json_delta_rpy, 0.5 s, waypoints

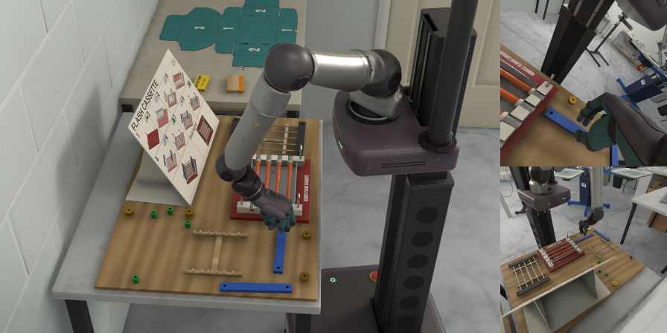R 317 123 79, 0 -1 -100, -98 19 0, 13, tips 15 33 124, 23 61 125, 6 61 125, -10 40 66, -21 39 59. Base. Camera 482 1424 1345, -6 -77 -63, -100 9 -1

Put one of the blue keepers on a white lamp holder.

{"arm": {"position": {"x": -7.9, "y": 16.6, "z": -8.0}, "rotation": {"roll": 0.3, "pitch": 0.1, "yaw": -0.2}, "thumb": {"thumb_x": 0.0, "thumb_y": 0.1, "thumb_z": 0.0}, "index": {"index_x": 0.0, "index_y": 0.1, "index_z": 0.0}, "middle": {"middle_x": 0.0, "middle_y": 0.5, "middle_z": 0.0}, "ring": {"ring_x": 0.0, "ring_y": 0.0, "ring_z": 0.1}, "little": {"little_x": -0.4, "little_y": 0.0, "little_z": -0.6}}}
